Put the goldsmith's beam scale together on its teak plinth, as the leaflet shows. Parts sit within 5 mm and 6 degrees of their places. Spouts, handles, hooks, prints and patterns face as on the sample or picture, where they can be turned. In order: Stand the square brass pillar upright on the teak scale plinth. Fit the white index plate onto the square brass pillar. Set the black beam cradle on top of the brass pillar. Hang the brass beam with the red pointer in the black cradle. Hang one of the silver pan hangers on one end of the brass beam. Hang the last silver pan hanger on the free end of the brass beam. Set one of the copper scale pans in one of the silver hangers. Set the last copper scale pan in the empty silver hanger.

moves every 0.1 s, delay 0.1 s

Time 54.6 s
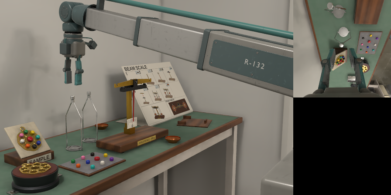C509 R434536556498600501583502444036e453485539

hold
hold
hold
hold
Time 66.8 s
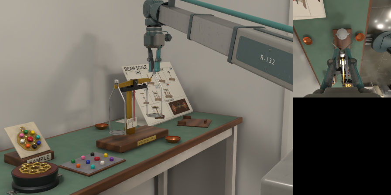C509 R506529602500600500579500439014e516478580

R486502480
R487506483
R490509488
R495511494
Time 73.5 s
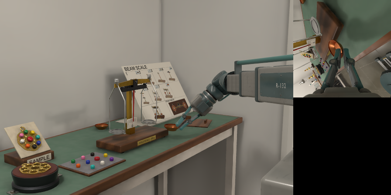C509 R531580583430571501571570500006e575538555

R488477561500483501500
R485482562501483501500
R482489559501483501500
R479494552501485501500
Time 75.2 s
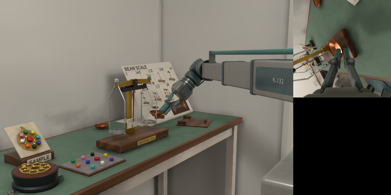C509 R516573607435573479569569523006e557531593

R480506474
R486510482
R493511491
R497510496
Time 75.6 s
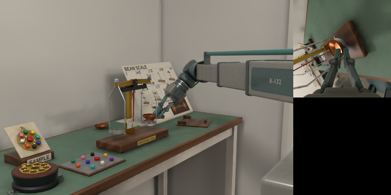C509 R510575599435573479570568522006e553533586

R499506499
hold
hold
hold
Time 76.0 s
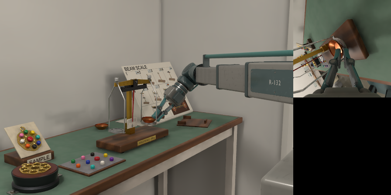C509 R509577598435573479570568522006e552534586

hold
R500500500500500500510
R500500500500500500508
hold
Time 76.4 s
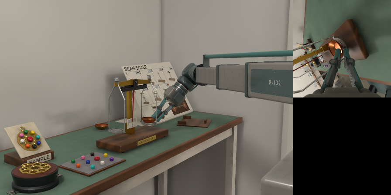C509 R509577598435573479570568522006e552534586

hold
hold
hold
hold
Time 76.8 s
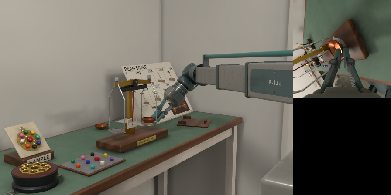C509 R509577598435573479570568522010e552534586

hold
R502498501
R506493502
R511484506501500499500
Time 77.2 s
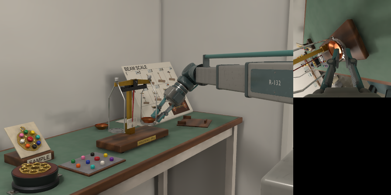C509 R510577598435573479570568522014e553534586

R514472512502499497500
R510460520503498494500
R498452530505497489500
R484451534508496485500
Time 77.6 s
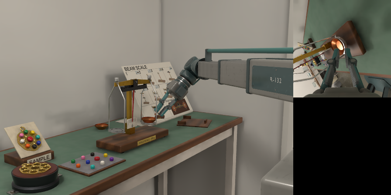C509 R513568602438576480572565525014e553522591

R474456533511495481500
R468463527513494480500
R467471520514494480500
R466478514515494480500
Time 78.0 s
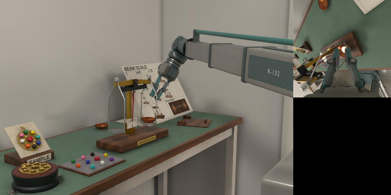C509 R505554613456589487581546536014e536504596

R466484509515493481500
R466488506516493481500
R467491504516492482500
R466493503516492482500
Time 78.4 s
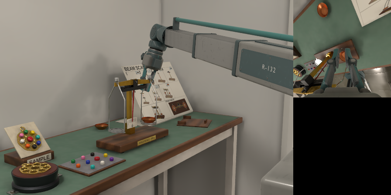C509 R495549616476597500585521548014e516496592

R466494501517492482500
R465495500517491482500
R464497499516491482500
R462499498516491482500
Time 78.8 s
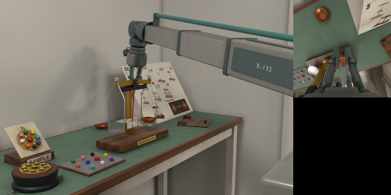C509 R485547616493599515583498556014e501495586

R460502497515491481500
R458505496514491481500
R455508494513491480500
R453512493513492479500
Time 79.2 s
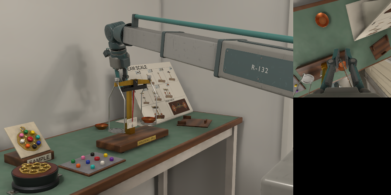C509 R473547615510595531574472562014e481497577

R450518491512492479500
R448525491512493479500
R448534491511493480500
R451545494510494482500
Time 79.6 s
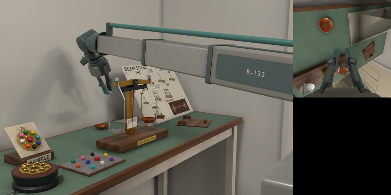C509 R455554612530583547557445562014e452510567

R458555497508495486500
R468561502507497490500
R478563506505498493500
R486556508
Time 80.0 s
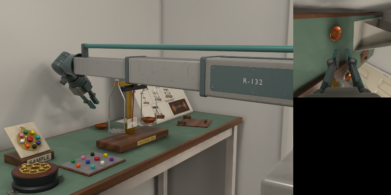C509 R442571612540573556544432559014e437531563

R495542510501499498500
R501525510
R504513506
hold
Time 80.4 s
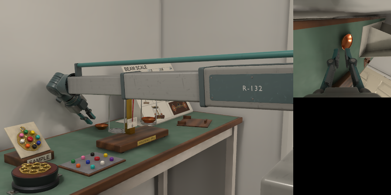C509 R440584615541571557541429558014e435542565

hold
R500500500
hold
R500500501
R502503503
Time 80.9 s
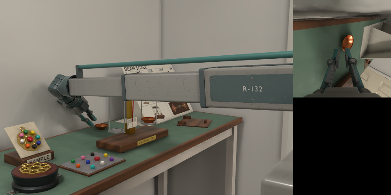C509 R441584615541571557541430558014e435542565

R504507506
R508513511
R511517515501500499500
R511517515
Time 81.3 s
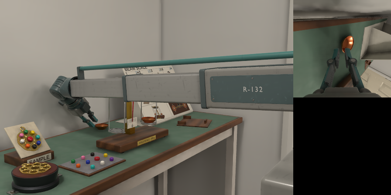C509 R443588618541571557541429558014e437545568

R509515512
R505509507500499500500
hold
R501501501
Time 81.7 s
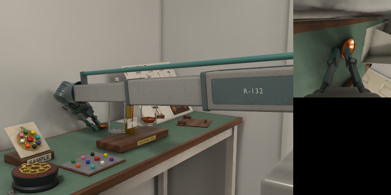C509 R445591621541570558540429558014e439549571

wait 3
R500500500500501500486
hold
hold
R500500500500500500500
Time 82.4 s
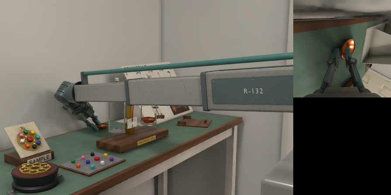C509 R445591621541571558541429557011e439548571

hold
hold
hold
R500495500
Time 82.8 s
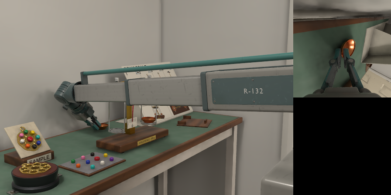C509 R445591621541571558541429558006e439548571

R500489499
R499481488500499500500
R497477474500497500500
R495478457500496500500
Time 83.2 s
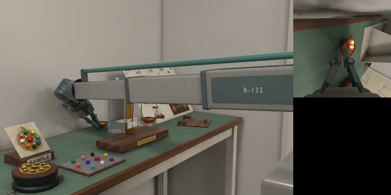C509 R445587618541571558540429558006e439544568

R495482444500494500500
R494487437500494500500
R494488433500493500500
R495488432500494500500
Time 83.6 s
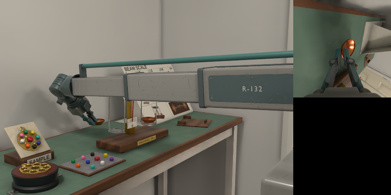C509 R443582600537571561536429560006e441540549

R496488432500494500500
R499489432500494500500
R503489433500493500500
R509489433500493500500
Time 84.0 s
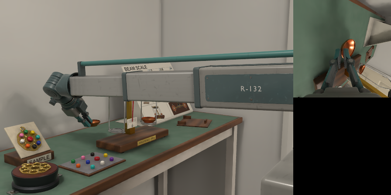C509 R442578578532570563532429563006e444536527

R513489434500493500500
R517489434500494500500
R520489435499494500500
R522489436499494500500
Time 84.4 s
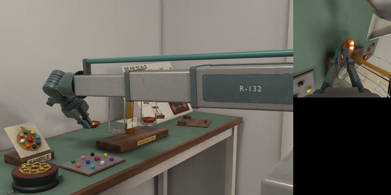C509 R447574557527570566527429565006e453533506

R523489437499494500500
R524491443500494500500
R524493451500494500500
R522497471
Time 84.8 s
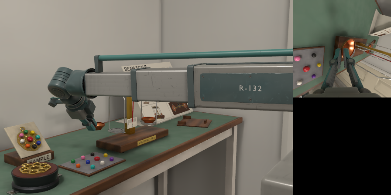C509 R454571538522571567523429567006e464530487

R517501489
R510503501
hold
hold
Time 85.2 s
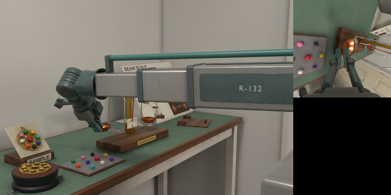C509 R459571535521571567522429567006e468530484

R500500501
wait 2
R503500505500499501500
R507500510
R514501519500499502500
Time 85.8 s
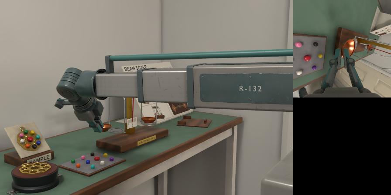C509 R459572536521571568522429567006e470530486

R520501526
R525502532
R525503533
R521506527
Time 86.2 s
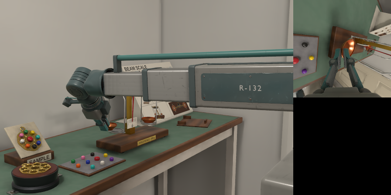C509 R464572543519571568522430568006e474530491

R514510518
R507511509
R503510503
R501507501
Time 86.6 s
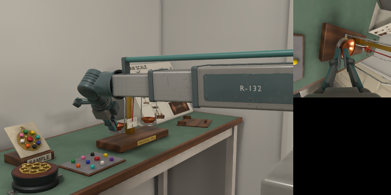C509 R470575550519571568522430568006e479533497

hold
R500501500
hold
hold
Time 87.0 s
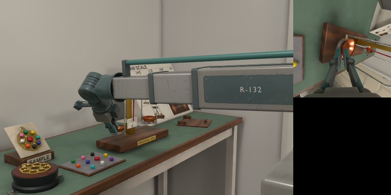C509 R470576550519571568522430568006e479534497

hold
R500500500500500500510
R500500500500500500508
hold
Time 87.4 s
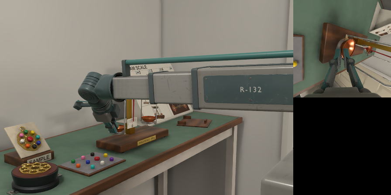C509 R470576550519571568522430568006e479534497

hold
hold
hold
R499498498
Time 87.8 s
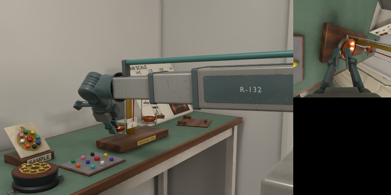C509 R470576550519571568522430568014e479534497

R498494495
R497487488
R495479480
R493475476
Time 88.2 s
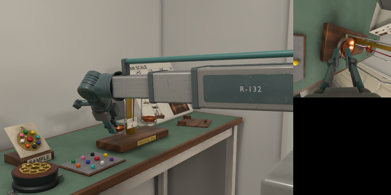C509 R469574548519571568522430568014e479531495

R494477477
R495483484
R498491491
hold
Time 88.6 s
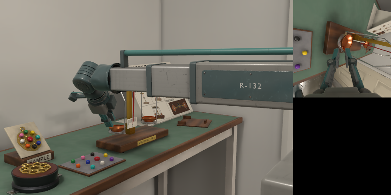C509 R468567541519571568522430568014e478526489

hold
hold
R500497496500500500540
R501494491500500500540
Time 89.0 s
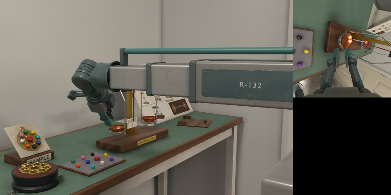C509 R467566541519571568522430568014e478525489

R503487481500500500540
R505481472500500500540
R506476466500500500540
R506475464500500500540
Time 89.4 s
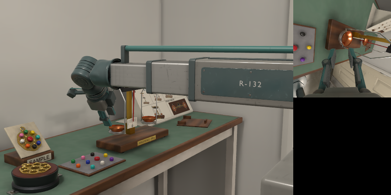C509 R468562535519571568522430568046e479521482

R505479470500500500540
R504485478500500500530
R502492488
R501496495
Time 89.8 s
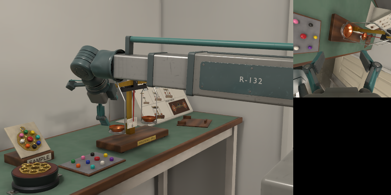C509 R470556525519571568522430568096e481516475

hold
hold
hold
hold
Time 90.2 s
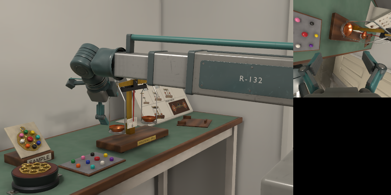C509 R470555525519571568522430568096e481516474

hold
hold
hold
hold
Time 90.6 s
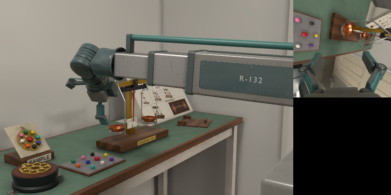C509 R470555525519571568522430568096e481516474

hold
hold
hold
hold
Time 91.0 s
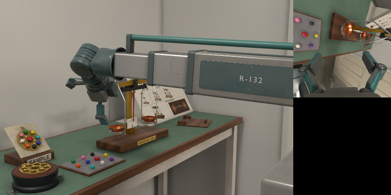C509 R470555525519571568522430568096e481516474

done
